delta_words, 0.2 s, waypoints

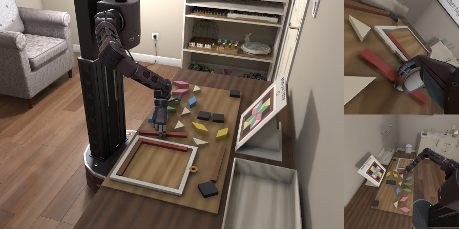R -14 799 1103, 1 100 0, -8 0 -100, 18, tips 13 24 104, 20 54 105, 6 54 105, -8 34 52, -18 33 46. Base. Camera 824, 2 54 84, 100 -3 0

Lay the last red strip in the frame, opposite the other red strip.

R up 11 close 15t501506499i500497499m500498499r500500500l500500500 B500500500
